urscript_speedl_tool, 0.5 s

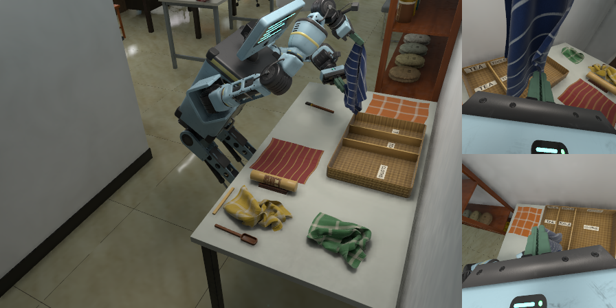R 468 566 1445, 75 66 4, -5 13 -99, 2. L 439 792 1484, 28 29 -91, -96 6 -27, 2. Base. Camera 1825, -4 60 80, 100 7 0

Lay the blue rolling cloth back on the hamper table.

speedl(in_tool([-0.059, 0.026, -0.012, -0.06, -0.28, 0.46]), a=5) # right
rq_move(254) # right
speedl(in_tool([0.015, -0.017, -0.051, -0.24, -0.29, 0.18]), a=5) # left
rq_move(254) # left
set_base([0.000, 0.000, 0.000])
